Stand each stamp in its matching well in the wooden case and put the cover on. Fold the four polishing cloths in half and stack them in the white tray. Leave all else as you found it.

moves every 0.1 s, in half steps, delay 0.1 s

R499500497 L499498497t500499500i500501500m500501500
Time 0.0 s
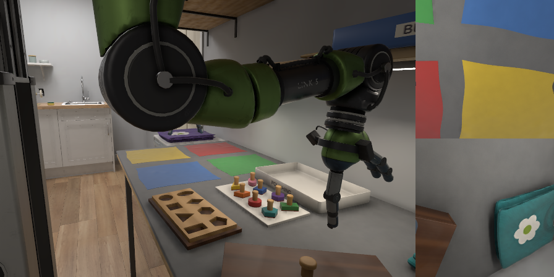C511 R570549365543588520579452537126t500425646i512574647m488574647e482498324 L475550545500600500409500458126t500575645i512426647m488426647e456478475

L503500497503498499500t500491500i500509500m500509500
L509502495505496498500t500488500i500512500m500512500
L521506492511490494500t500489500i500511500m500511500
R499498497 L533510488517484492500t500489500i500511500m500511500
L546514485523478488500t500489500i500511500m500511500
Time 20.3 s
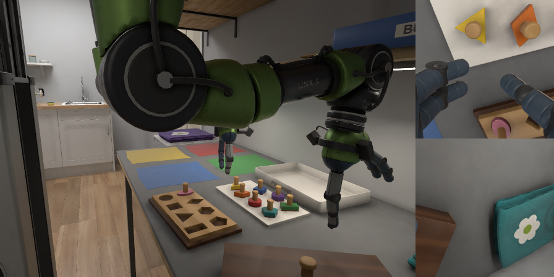C511 R570549365543588520579452537126t500425646i512574647m488574647e482498324 L518564453499600501508501400029t500523646i512477646m488477646e442497428

L539556516
L518560508501502498500
L504550502
L498536499
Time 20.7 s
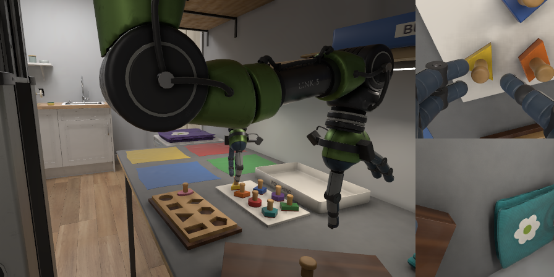C511 R570549365543588520580452537126t500425646i512574647m488574647e482498324 L523573456499600500506500400029t500523646i512477646m488477646e449496432

L498520499
hold
hold
hold
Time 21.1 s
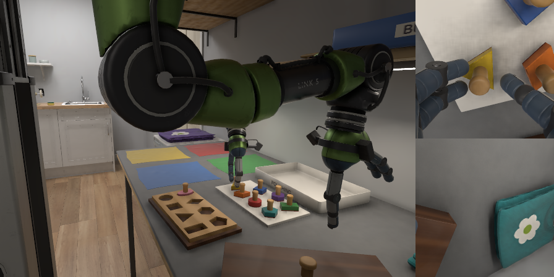C511 R570549365543588520579452537126t500425646i512574647m488574647e482498324 L523576456500600501506501400029t500523646i512477646m488477646e450496432

hold
L496498498t500495499i500504500m500504500
L495498496t500494499
Lt500494500i500504500m500504500
Lt500496500i500504500m500504500
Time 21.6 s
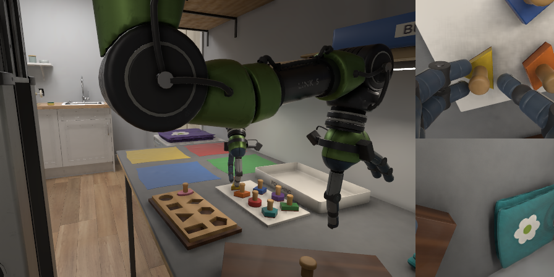C511 R570549365543588520579452537126t500425646i512574647m488574647e482498324 L523576455500600501506501400022t500519645i512480646m488480646e450496432

Lt500496500i500504500m500504500
Lt500495500i500504500m500504500
Li500504500m500504500
Lt500496500i500504500m500504500
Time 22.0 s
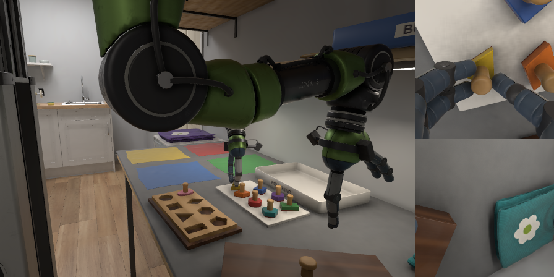C511 R570549365543588520580452537126t500425646i512574647m488574647e482498324 L523576455500600501506501400012t500514645i512485646m488484646e449496432

Lt500495500i500504500m500504500
Lt500500501i500499500m500504500
Lt500501500m500504500
Li500500499m500504500
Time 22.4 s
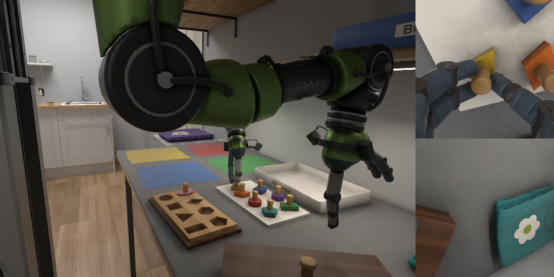C511 R570549365543588520579452537126t500425646i512574647m488574647e482498324 L523576455500600501506501400009t500512646i512484647m488489646e449496432

Lm500505500
Lm500505500
Lm500505500
Lt500496499i500502500m500501499
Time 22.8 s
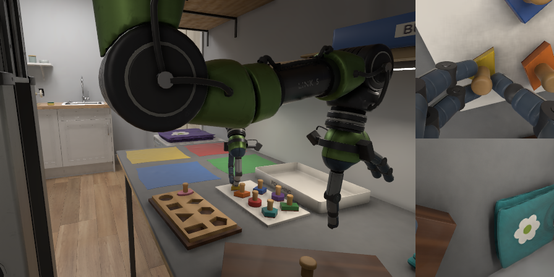C511 R570549365543588520579452537126t500425646i512574647m488574647e482498324 L523576455500600501506501400007t500513646i512485646m488494647e449496432

Lt500492497i500505499m500503498
hold
L498498499t500495498
L498488499i500506498
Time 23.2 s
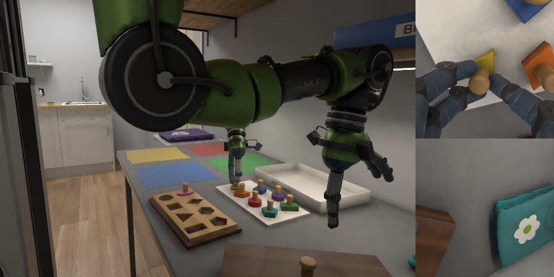C511 R570549365543588520579452537126t500425646i512574647m488574647e482498324 L523576455500600501506501400002t500510645i512485647m488496645e449496432

L497474501i500507498
L498452499t500495498i500508497
L496434498m500501500
L489426489500498500500
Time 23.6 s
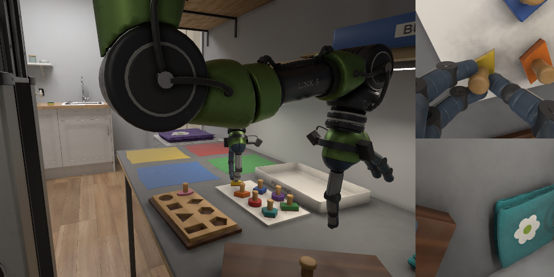C511 R570549365543588520580452537126t500425646i512574647m488574647e482498324 L523571455500600501506501400002t500510645i512485647m488496645e448496432

L482428477500492500500
L469448456500484500500t500494498i500508497
L456472440499474502500t500493497i500509496m500502499
L446490427499468502500t500492497i500510496m500503499
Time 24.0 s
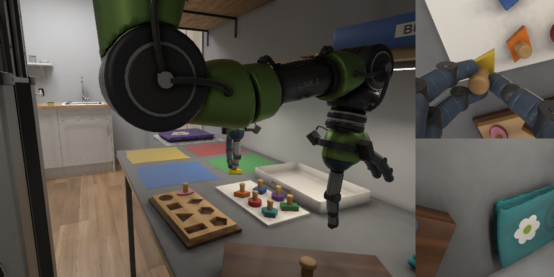C511 R570549365543588520580452537126t500425646i512574647m488574647e482498324 L520561451500600501511501401002t500510645i512485646m488497645e443497428

L441496423498464499500t500495498i500508497m500501500
L440498420498464499500m500499500
L439498420498464499500
L439498420500466500500
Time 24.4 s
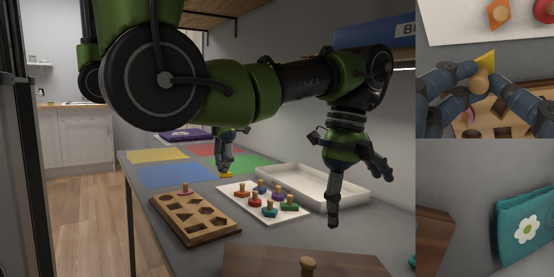C511 R570549365543588520579452537126t500425646i512574647m488574647e482498324 L510560437499600500533500406001t500509644i512485646m488497645e425498419

L439500420500466500500
L439500420500466500500
L439500420498464499500
L439498420499464497500
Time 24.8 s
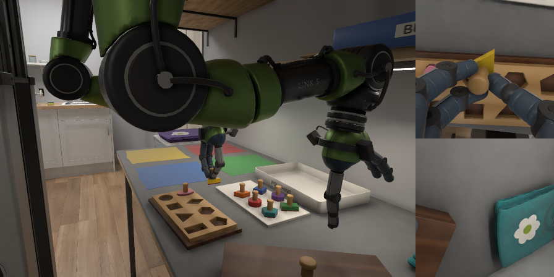C511 R570549365543588520579452537126t500425646i512574647m488574647e482498324 L500560424499600501551501414001t500509644i512485646m488497645e409495416

L439498420499464497500
L439498418499466497500
L440500420500466500500
L446508427500468500500
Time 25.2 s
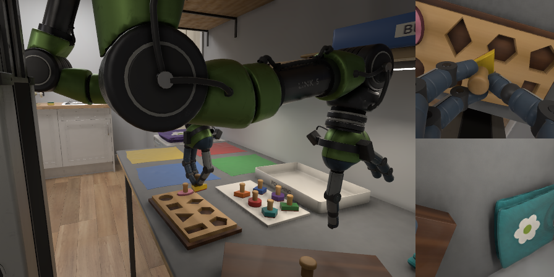C511 R570549365543588520579452537126t500425646i512574647m488574647e482498324 L490560411499600500567501426001t500509644i512485646m488497645e394490422

L454518439500472500500
L468534458498480499500t500496499i500509497m500499501
L480546474498490499500
L490544487
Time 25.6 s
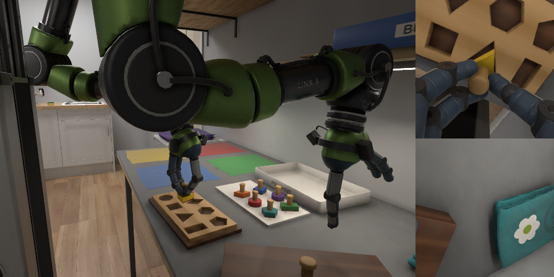C511 R570549365543588520579452537126t500425646i512574647m488574647e482498324 L484563403499600501576501435002t500510645i512485646m488496645e389487431

L496536494
hold
L498510499
hold
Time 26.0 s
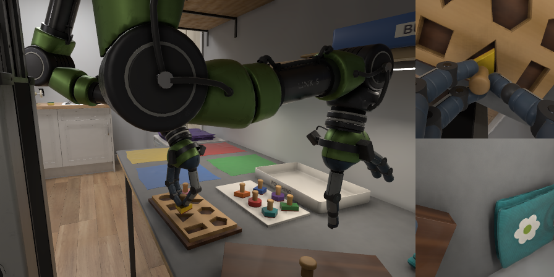C511 R570549365543588520579452537126t500425646i512574647m488574647e482498324 L484569402499600500576501435002t500510645i512486646m488496645e390488432

hold
hold
L500500500503498499500
L502504496504494500500
L502506494509490499500
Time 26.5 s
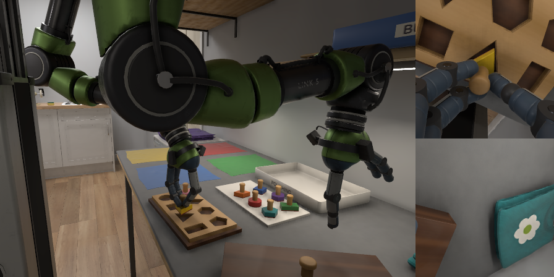C511 R570549365543588520579452537126t500425646i512574647m488574647e482498324 L484569402500600501576501435002t500510645i512486646m488496645e390488432

L503508493511486500500
L502508494509488499500
L502510496
L501510498
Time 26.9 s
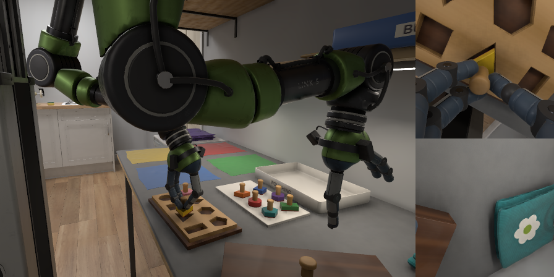C511 R570549365543588520579452537126t500425646i512574647m488574647e482498324 L484571401499600506581504441002t500510645i512486646m488496645e393488436

L498512499
L498510499
L498510499
L498508499
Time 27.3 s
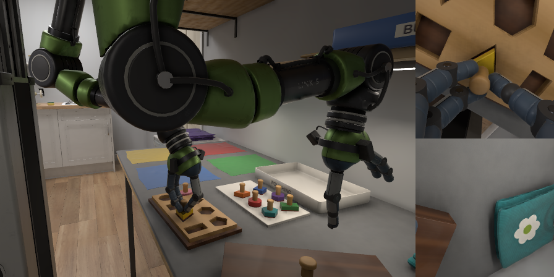C511 R570549365543588520579452537126t500425646i512574647m488574647e482498324 L484573401499600506581504441002t500510645i512486646m488496645e394489437

L500508500
L500508500
L501508498
L498506499
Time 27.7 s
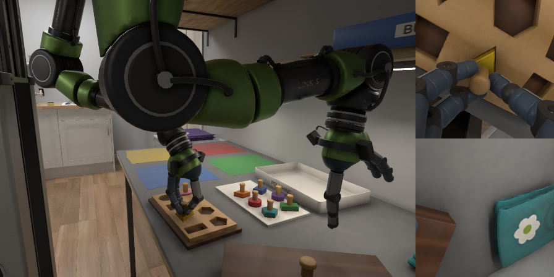C511 R570549365543588520579452537126t500425646i512574647m488574647e482498324 L485574401499600506581504441002t500510645i512486646m488496645e394489436

L498504499
L498504499
L498504499
L498504499
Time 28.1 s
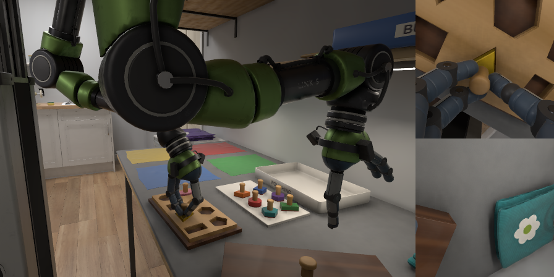C511 R570549365543588520579452537126t500425646i512574647m488574647e482498324 L485575401499600506581504441002t500510645i512486646m488496645e395489436

L498504499
hold
L498500499t500494497i500510496m500501500
L498498499t500493497i500511496
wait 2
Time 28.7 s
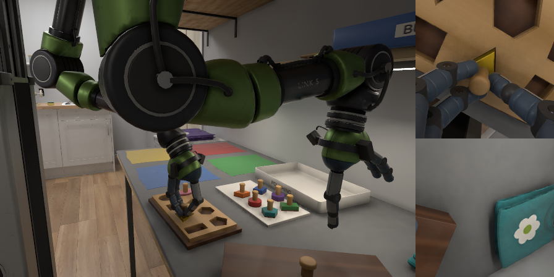C511 R570549365543588520579452537126t500425646i512574647m488574647e482498324 L485575401499600506581504441001t500510645i512486646m488496646e395489436

hold
hold
Lt500494498i500509497
Lt500498499i500504499
Lt500501500i500499500m500499500
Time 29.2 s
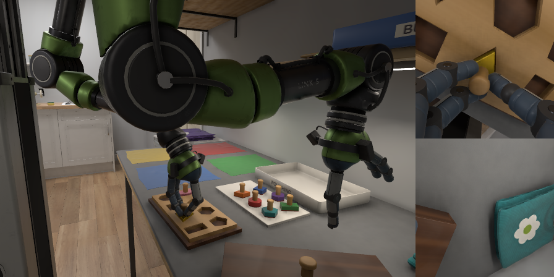C511 R570549365543588520579452537126t500425646i512574647m488574647e482498324 L485575401499600506581504441002t500510645i512486646m488496646e395489436

Lt500502500i500498500m500498500
Lt500503500i500497500m500496500
Lt500504500i500496500m500495500
Lt500512500i500488500m500484500
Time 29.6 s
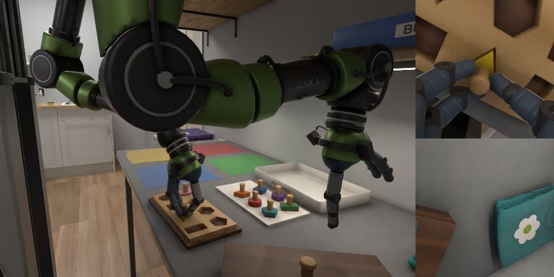C511 R570549365543588520579452537126t500425646i512574647m488574647e482498324 L485575401499600506581504441005t500512645i512483647m488495646e395489436

Li500490500m500484501
Li500495500
Li500502500
hold
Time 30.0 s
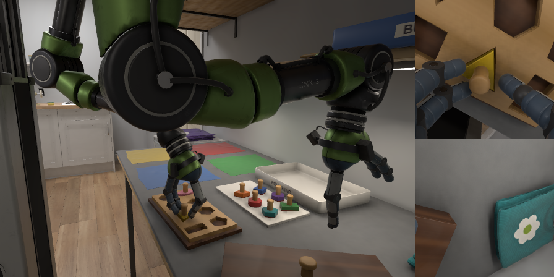C511 R570549365543588520579452537126t500425646i512574647m488574647e482498324 L485575401499600506581504441029t500523645i512474647m488479646e395489436

hold
L498488499i500501500
L498474499
L497452501
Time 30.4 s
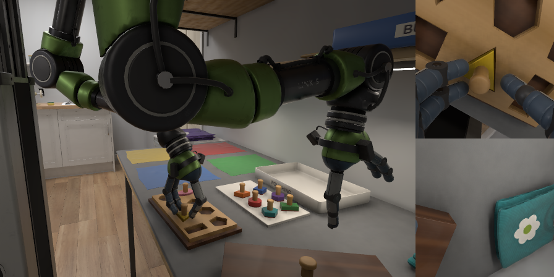C511 R570549365543588520579452537126t500425646i512574647m488574647e482498324 L485574401499600506581504441029t500524645i512477647m488478646e394489436

L502436505
L513438516500508500500
L527452529500518500500
L545472543499528502500
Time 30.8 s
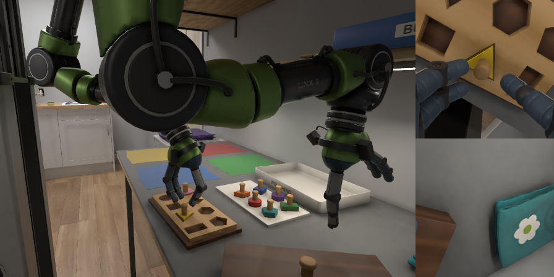C511 R570549365543588520579452537126t500425646i512574647m488574647e482498324 L486565403500600506580504440029t500524645i512477647m488478646e392488434

L562486554497536501500
L571494563497540501500
L573498568497542501500
L573498568497542501500
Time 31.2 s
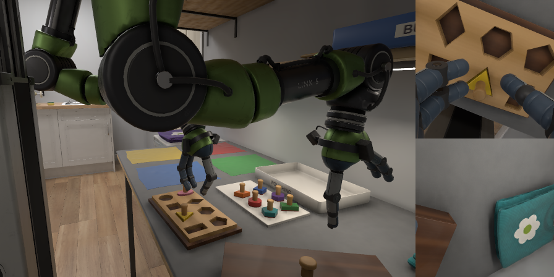C511 R570549365543588520579452537126t500425646i512574647m488574647e482498324 L494563410500600505569504427029t500524645i512477647m488478646e397491424

L572500570497542501500
L572500570497540501500
L572500570497540501500
L573498568497540501500
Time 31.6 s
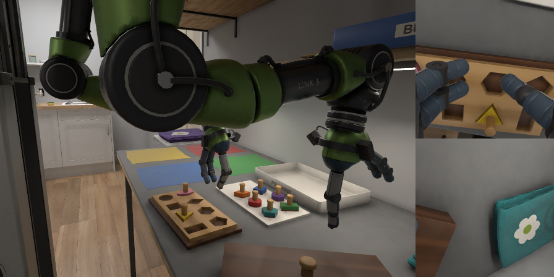C511 R570549365543588520579452537126t500425646i512574647m488574647e482498324 L507563423500600503547502412029t500524645i512477647m488478646e417497419

L571498567497542501500
L570498565497542501500
L565504562497540501500
L554520551500532500500
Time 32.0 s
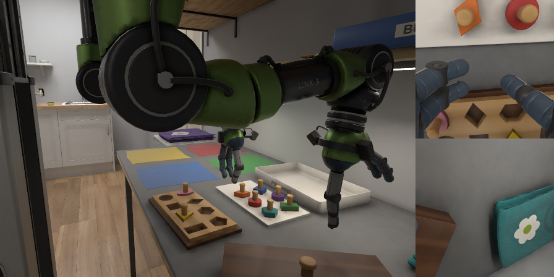C511 R570549365543588520580452537126t500425646i512574647m488574647e482498324 L518563433500600501528501404029t500524645i512477647m488478646e431498422

L540538539500522500500
L523554523500512500500
L511558511
L503550503
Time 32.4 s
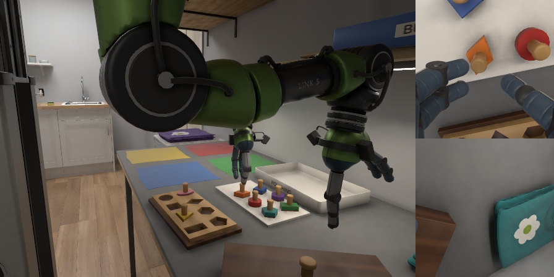C511 R570549365543588520580452537126t500425646i512574647m488574647e482498324 L526569440500600500513500401029t500524645i512477647m488478646e445497427

L498538499
L498522499
hold
hold
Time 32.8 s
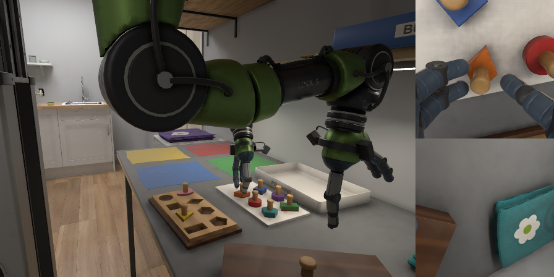C511 R570549365543588520579452537126t500425646i512574647m488574647e482498324 L526576440500600500513500401029t500524645i512477647m488478646e446497428

hold
hold
Lt500496500i500505500m500505500
hold
Li500505500
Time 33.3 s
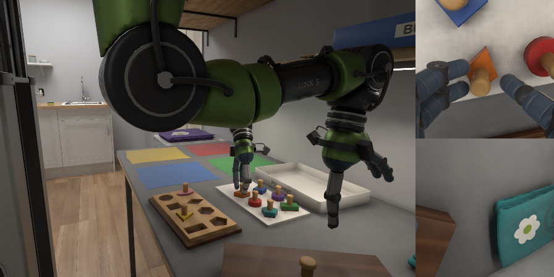C511 R570549365543588520579452537126t500425646i512574647m488574647e482498324 L526576440500600500513500401024t500521645i512480647m488481647e446497428

Lt500496500i500505500m500505500
Lt500496500i500505500m500505500
Li500505500
Lt500496500i500505500m500505500
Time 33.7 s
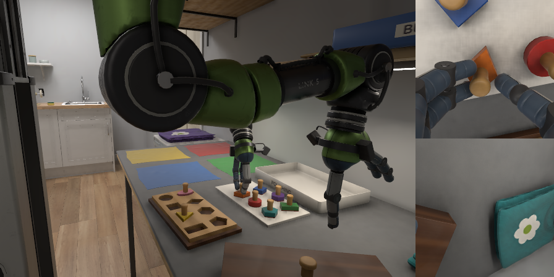C511 R570549365543588520579452537126t500425646i512574647m488574647e482498324 L526576440500600500513500401014t500517645i512485647m488486647e446497428

Lt500496500i500505500m500505500
Li500505500m500505500
Lt500496500i500505500m500505500
Lt500501500i500501500m500505500
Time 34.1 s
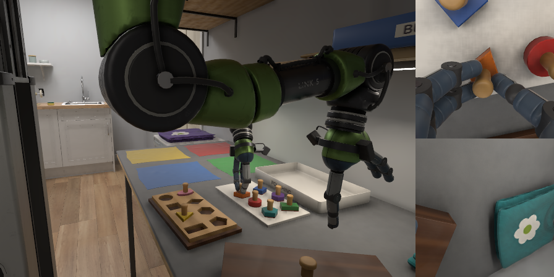C511 R570549365543588520579452537126t500425646i512574647m488574647e482498324 L526576440500600500513500401007t500514645i512490647m488490647e446497428

Lt500497499i500503499m500502499
Lt500493497i500506497m500505497
Lt500490496i500507497m500505497
Lt500493497i500505498m500504498
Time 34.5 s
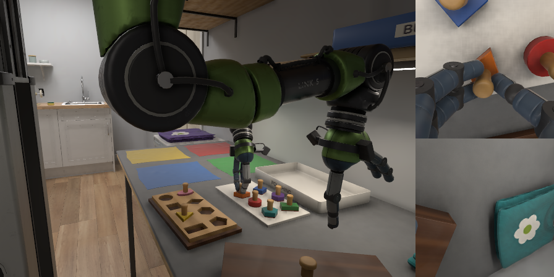C511 R570549365543588520580452537126t500425646i512574647m488574647e482498324 L526576440500600500513500401004t500513645i512491647m488491646e446497428

Lt500493498i500506498m500505498
hold
hold
Lt500493497m500506498
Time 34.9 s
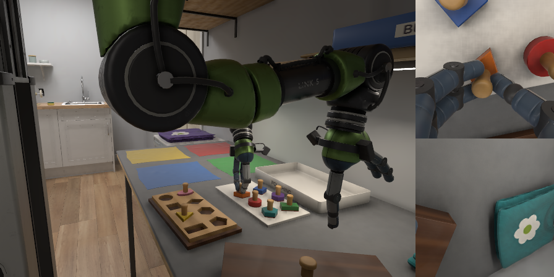C511 R570549365543588520579452537126t500425646i512574647m488574647e482498324 L526576440500600500513500401004t500512645i512491647m488491646e446497428

Li500507497
hold
Lt500493497
hold
Lt500492497
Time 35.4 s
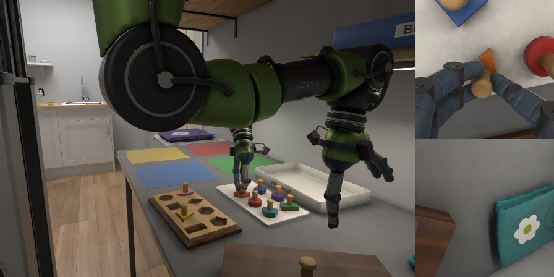C511 R570549365543588520579452537126t500425646i512574647m488574647e482498324 L526576440500600500513500401004t500512645i512491647m488491646e446497428

L498496499m500507497
L498488499i500508497
L498474499
L500452500
L498434499t500491496
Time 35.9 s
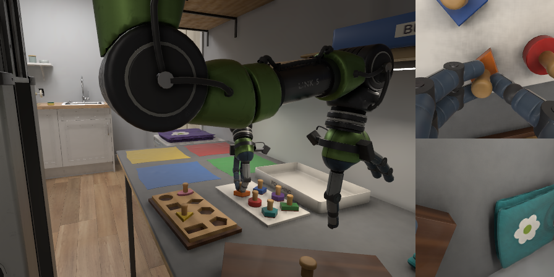C511 R570549365543588520580452537126t500425646i512574647m488574647e482498324 L526574440500600500513500401004t500512645i512491647m488492646e445497427

L489426495500498500500m500507497
L474430489500492500500
L452450480500482500500
L436470471501472498500
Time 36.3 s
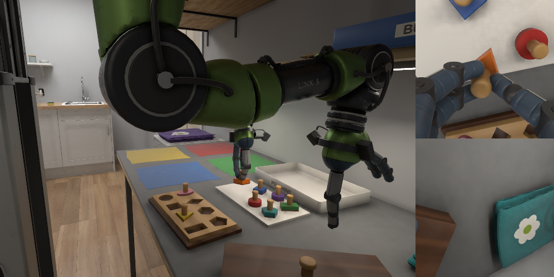C511 R570549365543588520580452537126t500425646i512574647m488574647e482498324 L524562439500600500515500401003t500512644i512491647m488492646e440498425

L420488464501464498500
L414496461502462496500
L411498460503460497500
L411498460503462497500
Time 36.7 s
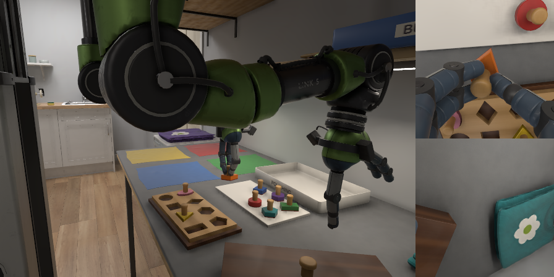C511 R570549365543588520580452537126t500425646i512574647m488574647e482498324 L514560435501600501531501405003t500512644i512491647m488492646e427498420

L410498457502460496500
L411502460501462498500
L420510464501464498500
L433520469501470498500
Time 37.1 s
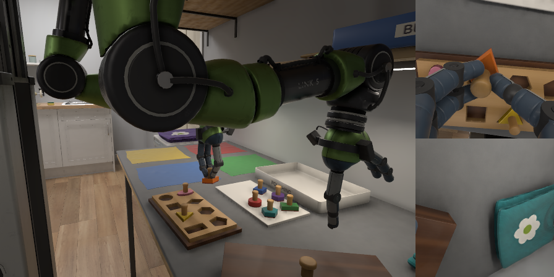C511 R570549365543588520579452537126t500425646i512574647m488574647e482498324 L499560428502600503552501414003t500512644i512491647m488492646e408494414

L455534479501480498500
L474546489
L489546495
L494538498
